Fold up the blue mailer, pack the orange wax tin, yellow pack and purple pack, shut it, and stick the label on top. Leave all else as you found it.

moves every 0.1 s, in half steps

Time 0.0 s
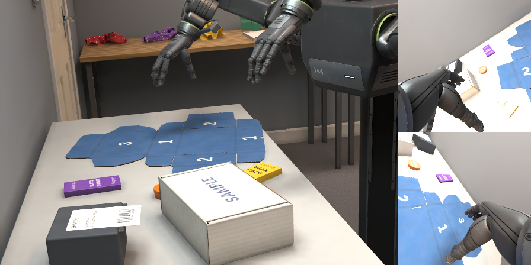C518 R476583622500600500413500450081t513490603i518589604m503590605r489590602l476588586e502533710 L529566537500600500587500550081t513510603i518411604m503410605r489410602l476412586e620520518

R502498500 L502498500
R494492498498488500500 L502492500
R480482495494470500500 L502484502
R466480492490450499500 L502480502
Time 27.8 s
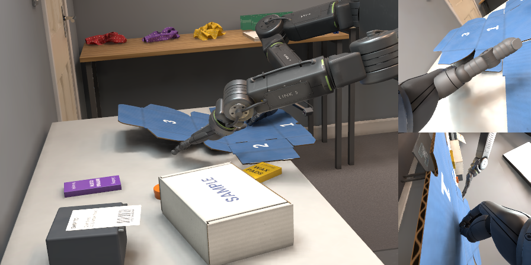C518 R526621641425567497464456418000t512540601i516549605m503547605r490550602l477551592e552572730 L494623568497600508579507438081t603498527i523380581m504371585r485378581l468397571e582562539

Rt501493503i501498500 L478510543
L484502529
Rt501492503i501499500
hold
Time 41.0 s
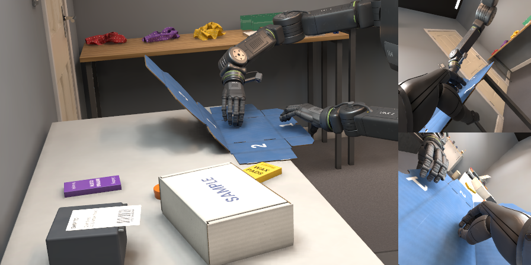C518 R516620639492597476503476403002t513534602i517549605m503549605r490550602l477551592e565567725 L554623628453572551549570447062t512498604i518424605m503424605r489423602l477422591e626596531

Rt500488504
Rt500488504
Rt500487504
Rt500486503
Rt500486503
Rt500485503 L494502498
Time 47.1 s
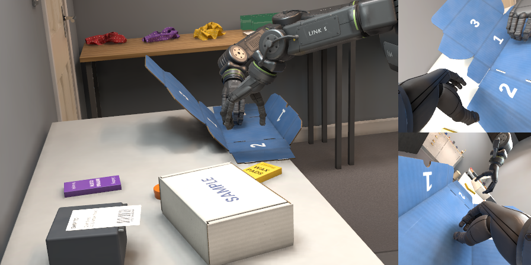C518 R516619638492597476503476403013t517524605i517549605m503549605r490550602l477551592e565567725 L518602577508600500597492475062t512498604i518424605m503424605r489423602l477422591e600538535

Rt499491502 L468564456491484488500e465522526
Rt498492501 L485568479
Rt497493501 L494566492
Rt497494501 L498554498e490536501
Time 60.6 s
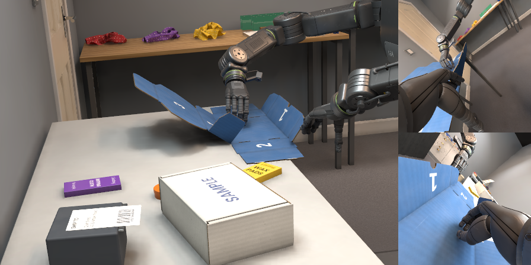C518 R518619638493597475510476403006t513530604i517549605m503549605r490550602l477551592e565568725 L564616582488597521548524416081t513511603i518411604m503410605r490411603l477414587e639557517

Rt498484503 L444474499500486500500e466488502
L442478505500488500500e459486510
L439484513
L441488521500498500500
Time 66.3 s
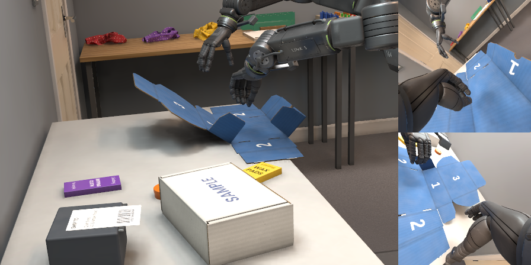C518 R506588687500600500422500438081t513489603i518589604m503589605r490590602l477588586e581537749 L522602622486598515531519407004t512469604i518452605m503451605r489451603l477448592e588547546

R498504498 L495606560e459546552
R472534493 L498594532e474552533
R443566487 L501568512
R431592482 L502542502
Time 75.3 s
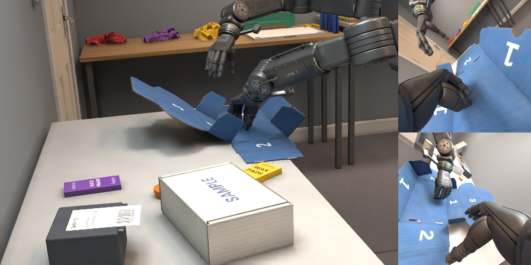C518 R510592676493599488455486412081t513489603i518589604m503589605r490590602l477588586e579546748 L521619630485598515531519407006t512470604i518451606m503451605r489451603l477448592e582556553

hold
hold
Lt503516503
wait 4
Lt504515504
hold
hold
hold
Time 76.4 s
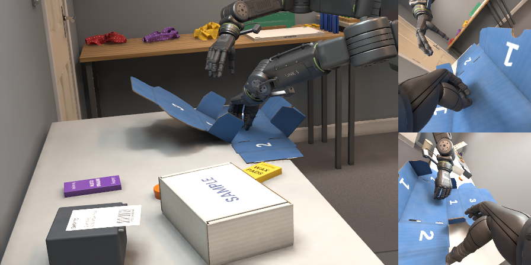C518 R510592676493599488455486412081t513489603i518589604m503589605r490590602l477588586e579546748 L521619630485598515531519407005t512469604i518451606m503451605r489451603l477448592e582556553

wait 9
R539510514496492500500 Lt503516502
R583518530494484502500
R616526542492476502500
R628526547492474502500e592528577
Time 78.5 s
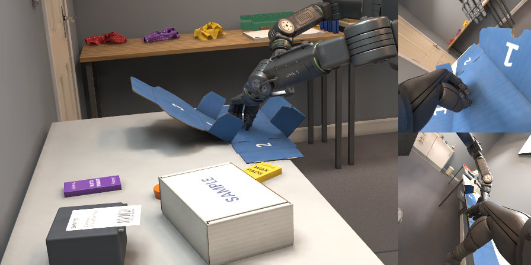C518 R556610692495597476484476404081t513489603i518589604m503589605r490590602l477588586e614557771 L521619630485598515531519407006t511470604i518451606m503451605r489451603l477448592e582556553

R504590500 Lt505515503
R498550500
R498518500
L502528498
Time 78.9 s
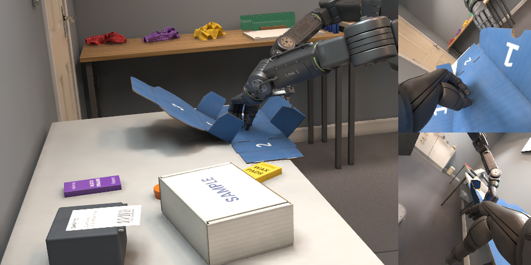C518 R557621693496597476484476404081t513489603i518589604m503589605r490590602l477588586e612559771 L521619630485598515531519407006t512469605i518451606m503451605r489451603l477448592e582556553

Lt505516502
hold
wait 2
R498498498
hold
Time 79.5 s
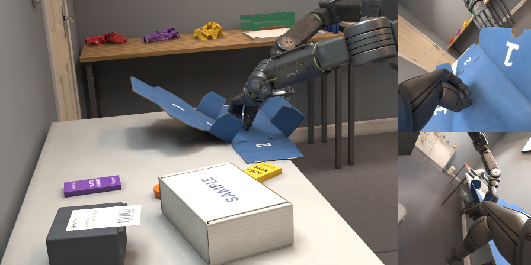C518 R557622693496597476484476404081t513489603i518589604m503589605r490590602l477588586e612559771 L521619630485598515531519407006t512470604i518451606m503451605r489451603l477448592e582556553

hold
hold
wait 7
R480500497
R462496494500502500500
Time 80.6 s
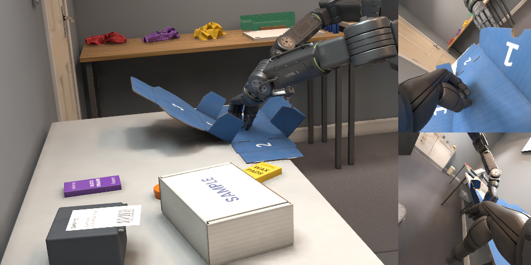C518 R557621692496597476484476404081t513489603i518589604m503589605r490590602l477588586e612559770 L521619630485598515531519407006t512470604i518451606m503451605r489451603l477448592e582556553

R450484493500506500500
R450472493500510500500
R450466493500514500500e476488493
R450466489500514500500
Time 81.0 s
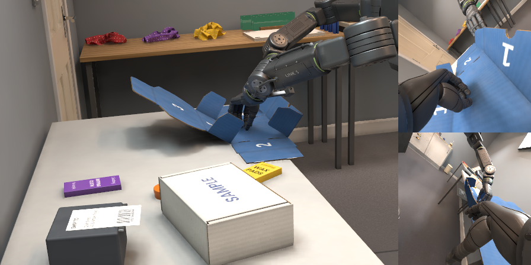C518 R549618691495597476480476405081t513489603i518589604m503589605r490590602l477588586e607559769 L521619630485598515531519407006t512470604i518451606m503451605r489451603l477448592e582556553

R447470485500514500500
R445476479500512500500
R447482473
R450486463500502500500m500501500
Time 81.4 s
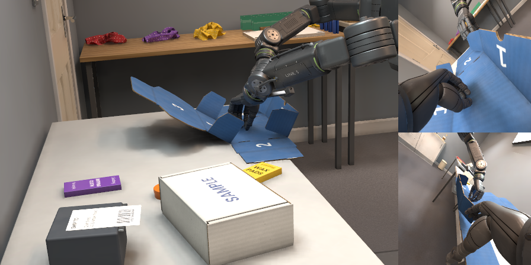C518 R540613689494597477473476407081t513489603i518589604m504589605r490590602l477588586e601557766 L521619630485598515531519407006t512470604i518451606m503451605r489451603l477448592e582556553

R454488458500494502500
R456492454500490500500
R466494452502480500500
R477496451502472500500m499502500e440496459
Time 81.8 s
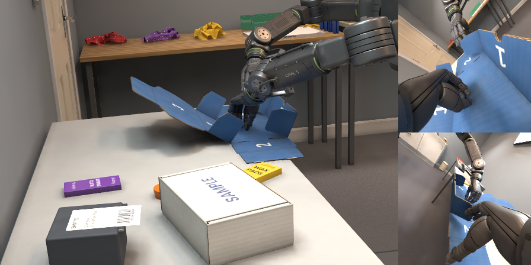C518 R533611682495597476478476405081t513489603i518589604m504589605r490590602l477588586e592557761 L521619630485598515531519407006t512470604i518451606m503451605r489451603l477448592e582556553

R486498451504462500500
R492498454504458500500
R496498456504458500500
R500498458504458500500m500499500
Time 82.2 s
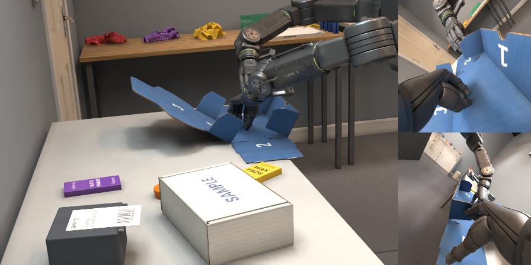C518 R532611674500598478500478402081t513489603i518588604m503591605r490590602l477588586e583557753 L521619630485598515531519407006t512470604i518451606m503451605r489451603l477448592e582556553

R506500456502458500500
R514506455502458500500i500502499
R521512451502462500500i500503499
R526520453500468500500
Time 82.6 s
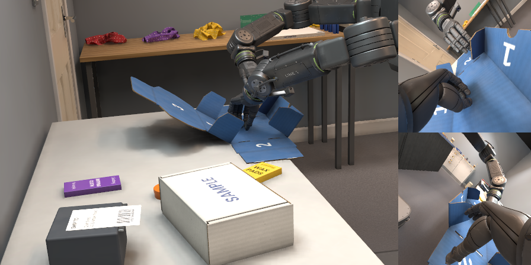C518 R534612667505598480523479405081t513489603i518588604m503590605r490590602l477588586e576559746 L521619630485598515531519407006t512470604i518451606m503451605r489451603l477448592e582556553

R534528460500480500500i500503499
R534530470e494506492
R512512495500504500500
R485488521500512500500
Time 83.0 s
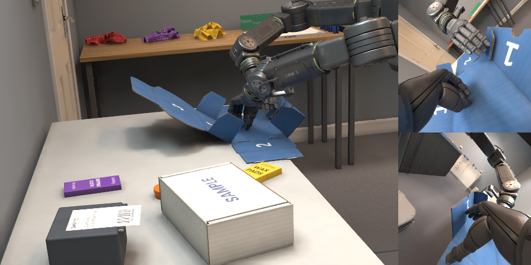C518 R538615662506598480531479407081t513489603i517590604m503590605r490590602l477588586e574560743 L521619630485598515531519407006t512469604i518451606m503451605r489451603l477448592e582556553

R464474542500522500500
R459472554500530500500i501498500
R467480560500540500500i501497501
R477482565498546500500 Lt504515504
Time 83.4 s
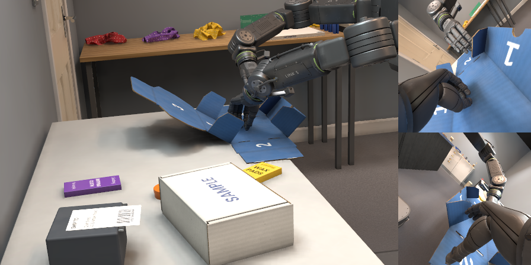C518 R533611669503598479516479404081t513489603i518589604m503590605r490590602l477588586e578558748 L521619630485598515531519407005t512469604i518451606m503451605r489451603l477448592e582556553

R487468561498542500500i500500501
R491442554496534500500e548472545 Lt504515503e500518500
R494412538498520500500e536464532
R495396526e525458519
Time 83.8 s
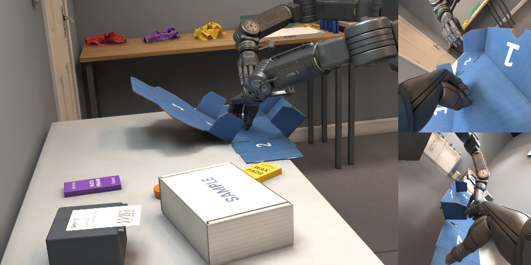C518 R531603679498597477495477403081t513489603i518589604m503590605r490590602l477588586e586554756 L521619630485598515531519407005t512469604i518451606m503451605r489451603l477448592e582556553

R497418514
R498454506
hold
Lt504516503
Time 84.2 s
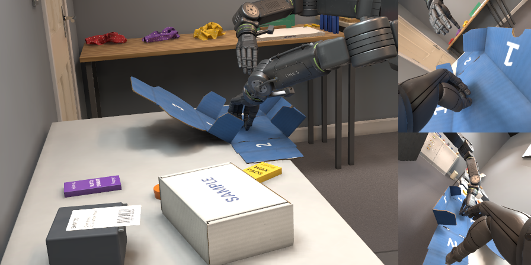C518 R531593680498597478494478403081t513489603i518589604m503590605r490590602l477588586e588551758 L521619630485598515531519407005t512469604i518451606m503451605r489451603l477448592e582556553

hold
hold
hold
hold
R500502500
hold
hold
Lt503516503
hold
hold
hold
hold
hold
hold
hold
hold
hold
Lt503517503
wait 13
R520518531498510500500
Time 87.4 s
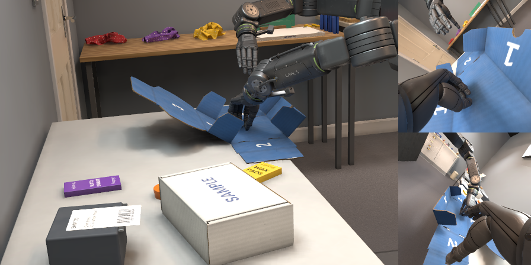C518 R531593681498597478494477403081t513489603i518589604m503590605r490590602l477588586e588551758 L521619630485598515531519407006t512469604i518451606m503451605r489451603l477448592e582556553

R543536564498520500500
R561550593496528500500
R567552602496530502500
R567552602496530500500
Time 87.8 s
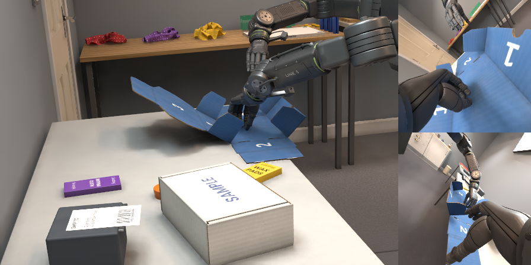C518 R540600695494597476480475405081t513489603i518589604m503590605r490590602l477588586e603554767 L521619630485598515531519407006t512470604i518451606m503451605r489451603l477448592e582556553

R567552600496530500500 Lt503517503
R567554602496530500500
R563552595496528500500
R547536568498520500500
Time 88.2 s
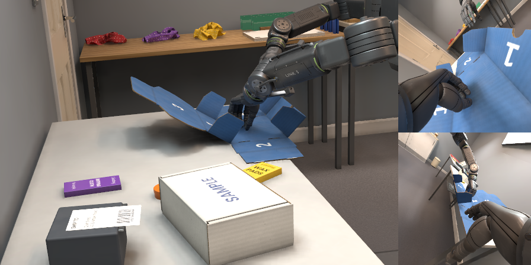C518 R551609712489596474464472411081t513489603i518589604m503590605r490590602l477588586e624557774 L521619630485598515531519407006t511470604i518451606m503451605r489451603l477448592e582556553

hold
hold
hold
Lt504516503
hold
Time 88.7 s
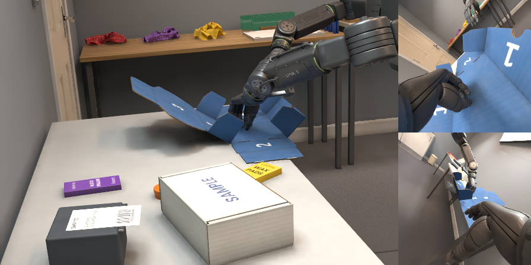C518 R553610714489596475462472412081t513489603i518589604m503590605r490590602l477588586e630557774 L521619630485598515531519407006t511470604i518451606m503451605r489451603l477448592e582556553

hold
Lt505516503
R496502498
hold
hold
R498500498
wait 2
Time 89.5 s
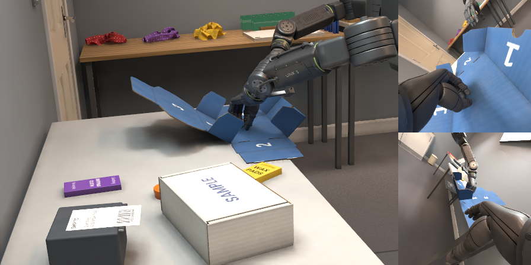C518 R553610714489596475462472412081t513489603i518589604m503590605r490590602l477588586e630557774 L521619630485598515531519407006t511470604i518451606m503451605r489451603l477448592e582556553

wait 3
Rt518493497i501511495m500514496r498515493l497507495
Rt518486493i502509496m501518494r497517492l496505497
Rt518485491m501518494r497516492l495504497
Rt519490490i502507496m501517491r497515489l496504496
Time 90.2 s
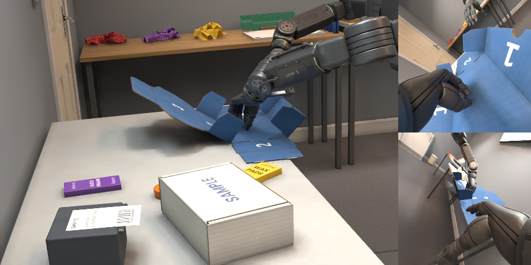C518 R553610714489596475462472412081t530478598i520597601m504606601r487606595l473592583e630557774 L521619630485598515531519407006t511470604i518451606m503451605r489451603l477448592e582556553

Rt518495492i501508495m500514492r498514488l497505496
Rt517499493i501508494m500512492r499512489l498505496 Lt505515503
Rt516500493i501508494m500508495l498505496
Rt515499491i501510492m500506496r500503497l499504496
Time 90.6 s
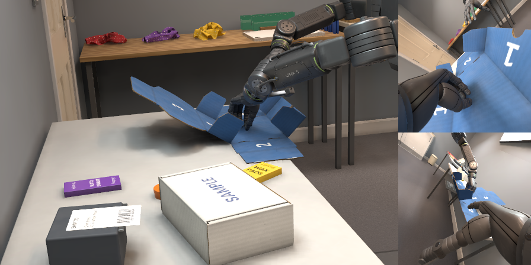C518 R553610714489596475462472412081t549476591i521605596m504620592r485620584l471596580e630557774 L521619630485598515531519407006t511470604i518451606m503451605r489451603l477448592e582556553

Rt514500491i501511490m500505496l499504495
Rt515500488i501510490m500505496l499504495
Rt515502488i501508492m500504496 Lt506516503
Rt514503489l498504495
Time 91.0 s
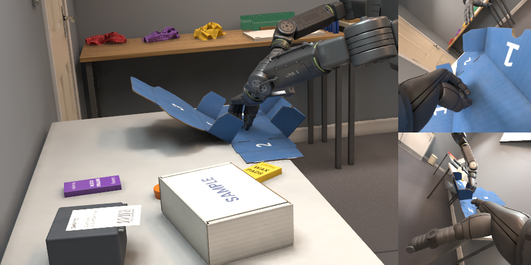C518 R553610714489596475462472412081t567477579i522617585m504627587r485621582l470599577e630557774 L521619630485598515531519407006t512470604i518451606m503451605r489451603l477448592e582556553

Rt512504490l498504495
Rt512504487
R494520506t512503484l499504495
R485556515t511503483i500500499l499504495
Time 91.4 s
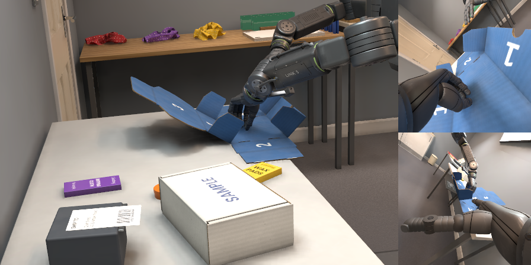C518 R553611715489596475462472412081t586485564i522621581m504629585r485621582l469601575e630557774 L521619630485598515531519407006t512470604i518451606m503451605r489451603l477448592e582556553

R479590525t510505483
R477608527t508505483l499503496
R477606523t507505482i500502497 Lt505515503
R479598513t506506483l499501498
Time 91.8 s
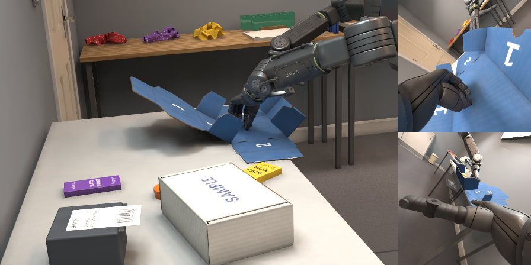C518 R549626719489596474462472412081t597493545i522619583m504629585r485621582l468604571e623559773 L521619630485598515531519407006t512470604i518451606m503451605r489451603l477448592e582556553

R476584503t504506485
R470568490t503506487
R465546482
R463526476
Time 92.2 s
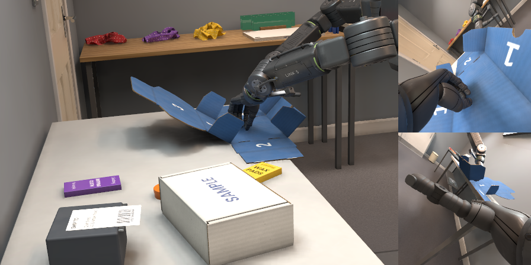C518 R545638718489596475462472412081t602500528i522620583m504629585r485621582l468603572e613561771 L521619630485598515531519407006t512470604i518451606m503451605r489451603l477448592e582556553

R465510472
R465502470l500502497
R473500475
R483500485
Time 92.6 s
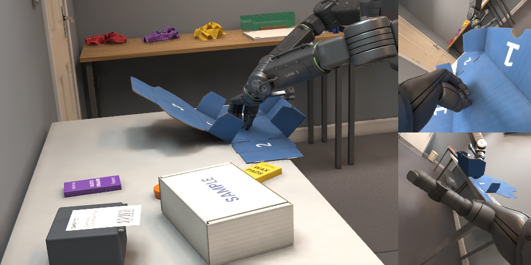C518 R540640714489596475462473412081t602501526i522620583m504629585r485621582l468603572e607563769 L521619630485598515531519407006t512469604i518451606m503451605r489451603l477448592e582556553

hold
R496500498
hold
hold
R496478498500498500500l498503495
